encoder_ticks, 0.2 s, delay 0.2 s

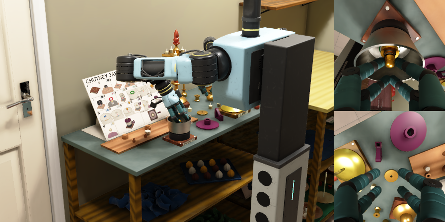R joints 49 59 -55 107 -109 95 154, 451 -280 130, 0 0 -100, 38 92 0, 30, tips 18 -23 131, 19 23 131, -19 23 131, -19 -23 132. L joints 84 24 -107 92 -66 64 9, 373 -5 95, -37 -30 -88, 65 -76 -1, 12, tips 18 15 130, 19 -14 130, -19 -4 131, -19 6 131. Torso joints 739. Base. Camera -919 1446 887, 64 -67 -36, -73 -69 -1
2609,2721,1427,3270,808,3124,3795,30,18,-23,131,19,23,131,-19,23,131,-19,-23,132,3009,2319,825,3098,1296,2772,2147,12,18,15,130,19,-14,130,-19,-4,131,-19,6,131,739,0,0,2048

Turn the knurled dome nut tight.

2610,2722,1428,3271,810,3125,3795,30,18,-23,131,19,23,131,-19,23,131,-19,-23,131,3013,2071,805,2868,1261,3098,1494,0,18,5,126,19,3,122,-19,15,120,-19,-12,120,738,0,0,2048
